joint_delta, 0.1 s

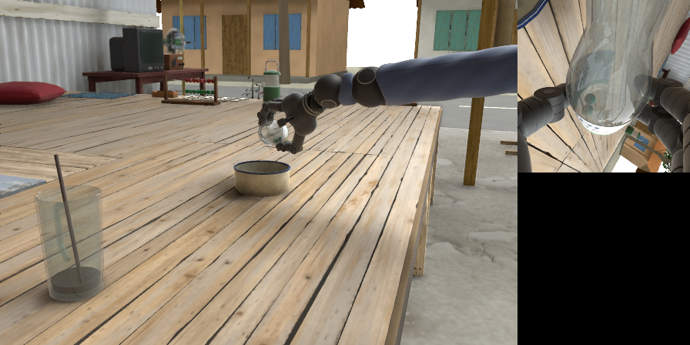R joints 37 40 -43 71 -2 -37 47, 1087 -510 127, 85 -22 -49, 52 13 84, 57, tips 0 -40 176, 15 39 178, -15 40 178. Torso joints 717. Camera 175 495 349, 67 -70 -24, -72 -70 0

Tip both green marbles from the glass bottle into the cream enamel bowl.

R522505437482547519431485t500522494i500481496m500481496
